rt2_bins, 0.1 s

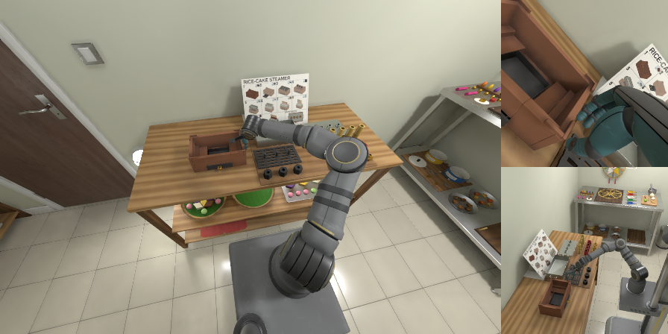R 586 52 149, 0 0 -100, 100 0 0, 26, tips 12 20 105, 18 59 105, 3 59 105. Base. Camera 14 143 711, 61 -13 -79, -20 -98 0

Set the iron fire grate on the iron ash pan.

0 130 110 124 128 128 128 173 128 128 128 128 128 128 128 128 128 128 128 128
